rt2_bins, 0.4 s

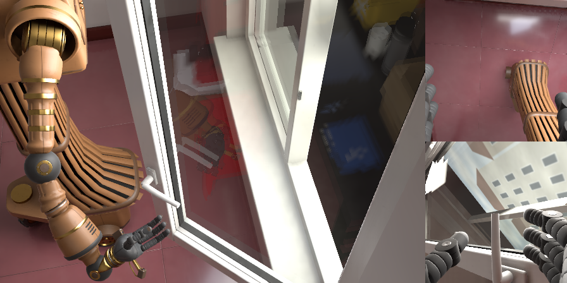R 291 -714 1049, 78 10 61, 50 48 -72, 60, tips 0 -40 145, 23 38 147, 0 38 146, -23 38 146. L 435 370 1225, 0 0 -100, 0 -100 0, 126, tips 0 76 145, 23 -74 147, 0 -74 147, -23 -74 147. Camera 371 -1436 2415, 8 58 -81, 98 -17 -3

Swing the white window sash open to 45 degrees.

1 128 128 128 128 128 128 133 128 128 128 128 128 128 128 128 128 128 128 128 128 128 128 128 128 128 0 128 128 128 128 128 128 128 128 128 128 128 128
